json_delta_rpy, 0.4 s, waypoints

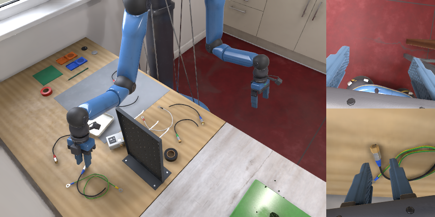R 386 -680 815, 19 -24 -95, 79 61 0, 30. L 502 236 735, 31 1 -95, 18 -98 5, 94. Base. Camera 979 -639 1700, -56 33 -76, 53 85 -3

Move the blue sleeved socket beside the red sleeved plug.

{"right": {"position": {"x": -0.1, "y": 0.8, "z": -4.9}}, "left": {"position": {"x": 0.1, "y": -0.1, "z": -5.3}}, "base": {"forward": 0.1, "left": 0.0, "turn_left": 0.0}}
